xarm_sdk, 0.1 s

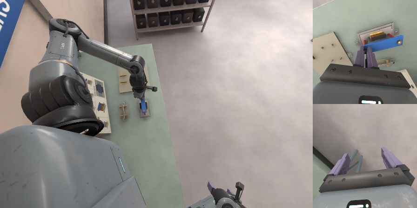R 398 -279 52, 18 15 -97, 68 -73 1, 94. L 259 393 95, 0 0 -100, -71 -70 0, 10. Base. Head 62 69. Camera 186 50 834, 17 32 -93, 88 -47 0
right.set_servo_cartesian([398.1, -279.5, 52.3, 179.1, -13.2, 43.2])
right.set_gripper_position(850)
left.set_servo_cartesian([258.8, 392.8, 95.2, 179.9, 0.2, -45.4])
left.set_gripper_position(95)
base.move(0.0, 0.0, 0.0)
head.move(62.1, 68.7)

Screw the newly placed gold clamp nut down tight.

right.set_servo_cartesian([398.2, -279.4, 52.2, 179.1, -13.2, 43.2])
left.set_servo_cartesian([258.8, 392.8, 95.2, 179.9, 0.2, -50.4])
left.set_gripper_position(2)
head.move(62.0, 68.7)
